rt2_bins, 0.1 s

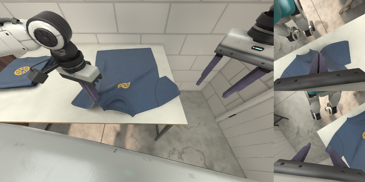R 399 -207 222, 0 0 -100, 48 88 0, 77. L 326 242 133, -1 0 -100, 14 99 0, 3. Base. Head 12 53. Camera 143 15 472, 59 12 -80, 20 -98 0

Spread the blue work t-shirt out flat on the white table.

0 130 112 125 129 128 119 116 127 125 135 128 128 119 253 128 128 128 128 128
